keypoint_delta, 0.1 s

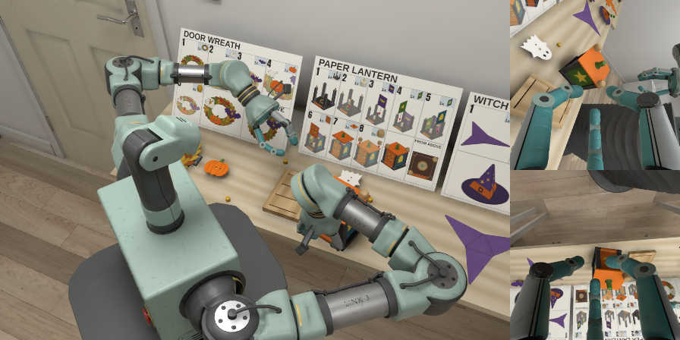R 73 1095 778, 12 97 22, -48 -14 86, 39, tips 0 -27 146, 24 14 147, -24 14 147. L -2 1096 1071, 59 53 -61, 37 -85 -37, 40, tips 0 28 147, 25 -15 146, -24 -14 147. Base. Camera 1312, -6 74 67, 100 8 0

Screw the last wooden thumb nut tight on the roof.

done
